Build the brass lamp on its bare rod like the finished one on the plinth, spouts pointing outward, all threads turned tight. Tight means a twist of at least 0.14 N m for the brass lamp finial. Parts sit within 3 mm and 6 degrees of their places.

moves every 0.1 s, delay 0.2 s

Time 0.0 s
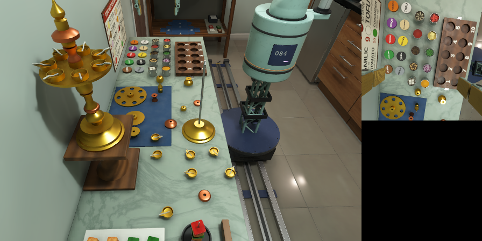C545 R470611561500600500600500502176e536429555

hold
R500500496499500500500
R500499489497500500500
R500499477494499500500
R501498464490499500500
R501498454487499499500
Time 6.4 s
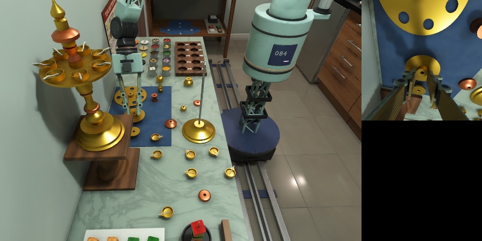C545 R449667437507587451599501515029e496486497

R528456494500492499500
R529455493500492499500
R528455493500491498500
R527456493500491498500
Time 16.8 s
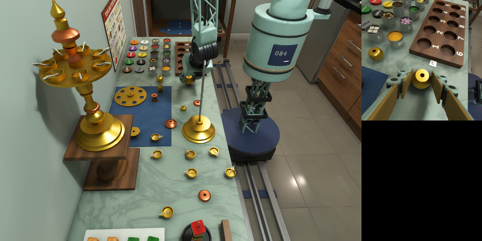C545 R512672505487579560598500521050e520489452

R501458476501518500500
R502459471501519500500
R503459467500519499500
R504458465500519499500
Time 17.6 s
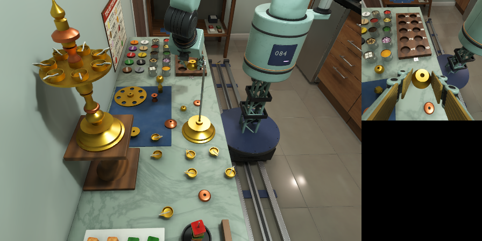C545 R514634479520579558594501466050e535460462

R503461463500520499500
R504460463500520499500
R503461462500520499500
R504460463500520499500
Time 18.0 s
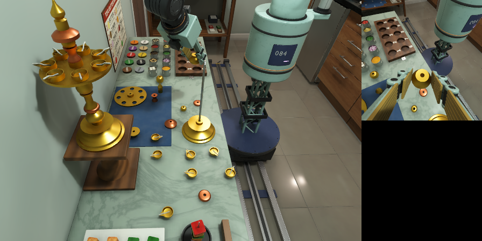C545 R515619465534579551582501443050e537456465

R503459463499520498500
R503458464499520499500
R503460463499520499500
R504465460500520498500
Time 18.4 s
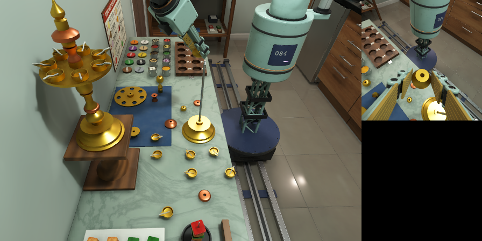C545 R517600447548579537559501420050e541450469

R503471456500520498500
R503481456500518498500
R503489458499516499500
R502497468499513499500
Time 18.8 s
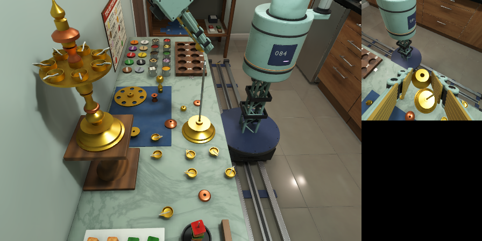C545 R518588431556579524538501407050e542448470

R502501480498508499500
R501502491498504499500
R500501497499502500500
hold
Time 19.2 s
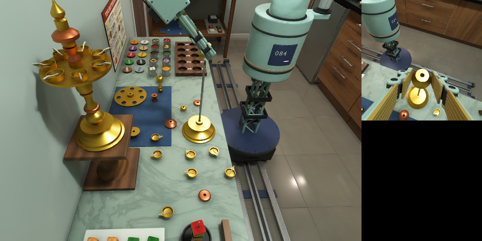C545 R519588419560579515524500403050e541451468

hold
R500502500500500501500
R500506500
R500507499500500501500
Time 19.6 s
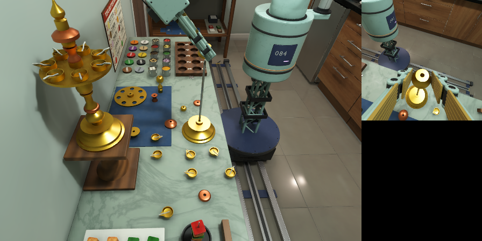C545 R519588419560579514523500403050e541450468

R500507499
R500507500
R500509500
R500515500
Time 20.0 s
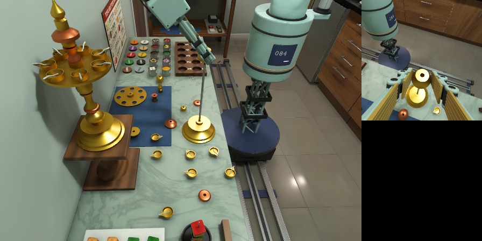C545 R519592419559580514523500403050e540452467

R500524500
R499536500
R499545500
R500549500
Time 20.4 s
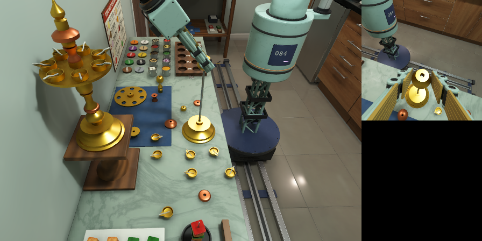C545 R519603419559579514523500403050e536457464

R500550500499500501500
R500550500
R499550500
R499550500
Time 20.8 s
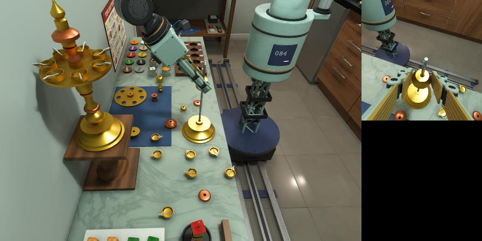C545 R519626419560579514523500403050e529471458

R500550500
R500549500
R500545500
R499535500
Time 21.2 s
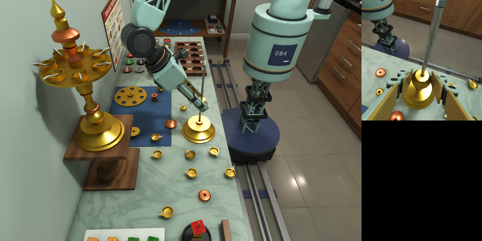C545 R519648419560579514523500403050e522486452

R499525500
R500515500
R500509500500500501517
R500504500
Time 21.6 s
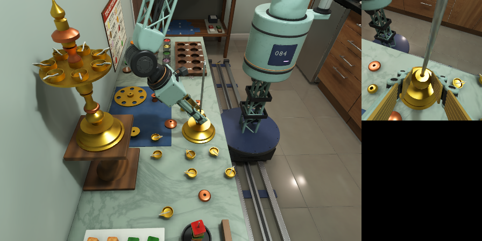C545 R519660419559579514523500403050e519494450

hold
hold
hold
hold
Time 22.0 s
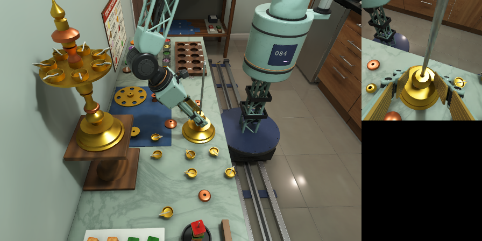C545 R519662419559580514523500403068e519496449

R494495499500501500500
R487490498500503500500
R481487499500507500500
R479486503500511500500
R480485512500509499500
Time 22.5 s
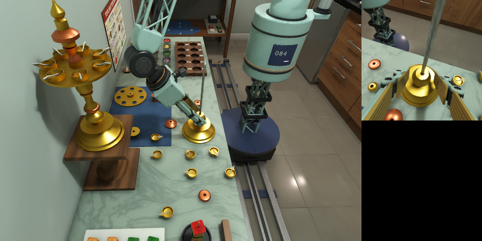C545 R515659418559580512520500402068e517494452

R483485520499505499500
R489491527499500500500
R495496535500497500500
R502504542501495499500
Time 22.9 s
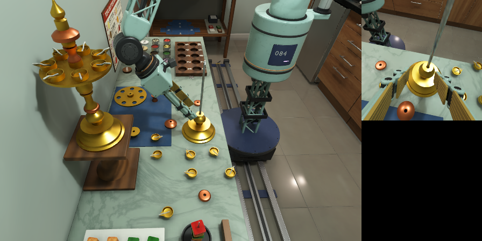C545 R508653423560580505509500400068e514491460

R506511549501495499500
R510515550501494500500
R511516549502494500500
R511516544502494500500
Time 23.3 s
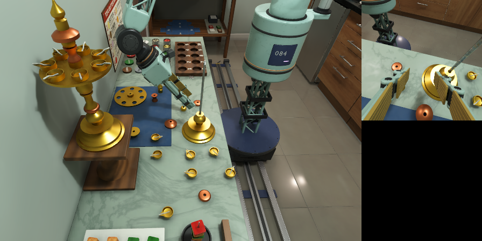C545 R509656444561579508514498401068e509487470

R509515538502495500500
R508513525502496500500
R506512513
R504508504501498500500
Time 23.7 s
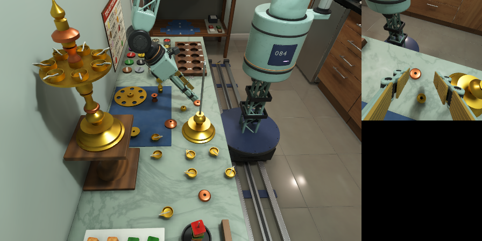C545 R513662462560579512521499402068e505488475

R502503501
hold
hold
R497497499501500498500
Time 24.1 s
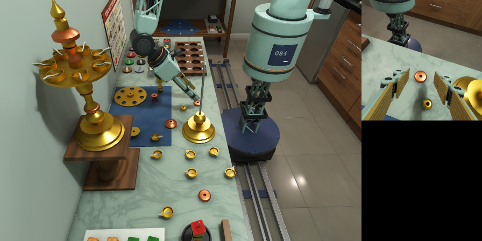C545 R514665464560579513523499403068e504490475

R494494498502500495500
R493495499502500494500
R495497499501500495500
R500502500500500497500
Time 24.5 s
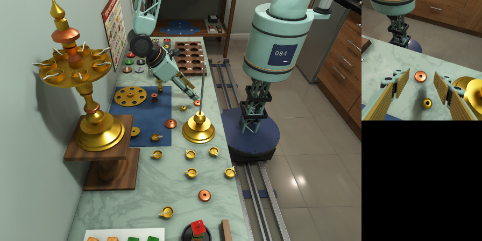C545 R513663463563576515523500403068e503493475

R504508501500500498500
hold
R501502500
hold
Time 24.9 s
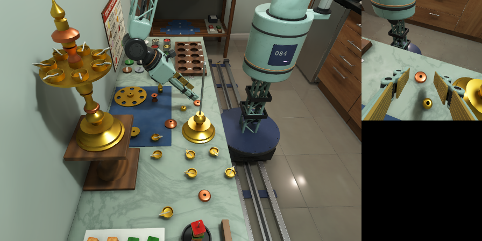C545 R513665463567573515523500403068e501497474

hold
R499497500499500503500
R499493500499500506500
R500493500499500506500
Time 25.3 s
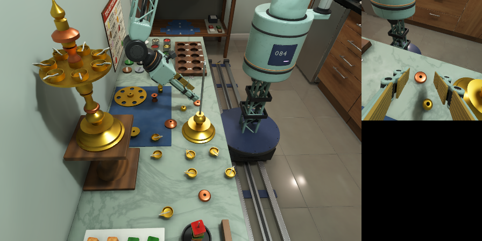C545 R513665463566573515523500403068e502495475

R501497500499500505500
R503503501
R505507501500500501500
R503508501
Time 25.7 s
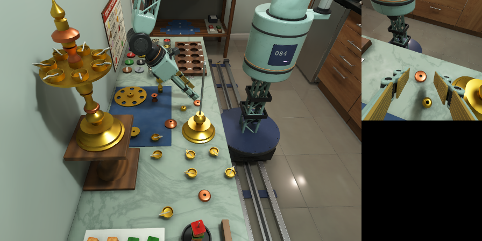C545 R513663463561578514523500403068e505489475

hold
hold
hold
R497496499500500498500
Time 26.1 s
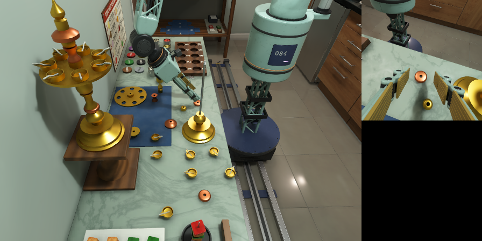C545 R514665464560579514523500403068e504490474

R494493498501500496500
R493494498501500495500
R495497499501500495500
R500503501
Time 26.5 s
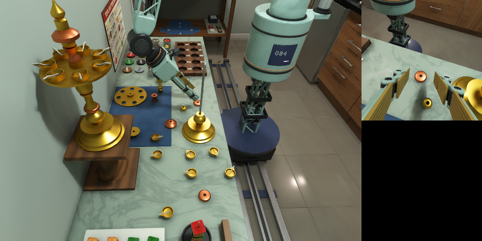C545 R513663463563576515523500403068e503492475

R504508501
R504507501
hold
R500500500500500500500
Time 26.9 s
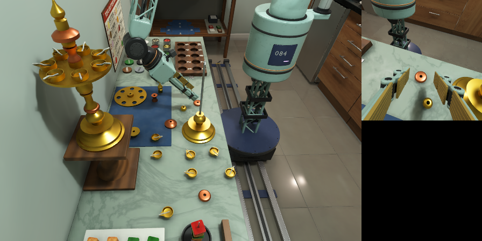C545 R513665463566574515523500403068e502495475

hold
R500499499
R500496500499500503500
R500494500499500505500
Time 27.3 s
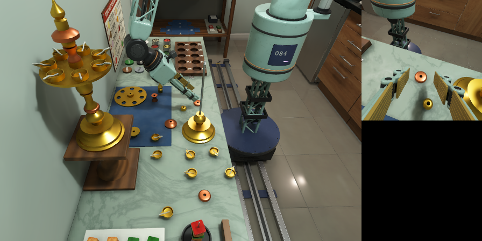C545 R513665463566574515523500403068e502496475

R501494500499500505500
R501497500499500504500
R502503501
R504507501
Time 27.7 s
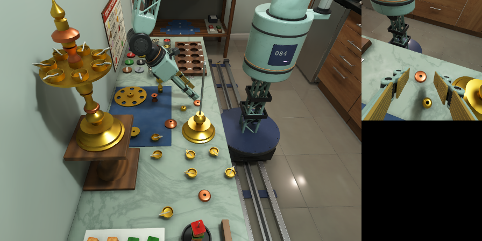C545 R513663463561578514522500403068e505489475

R503507500
hold
hold
hold
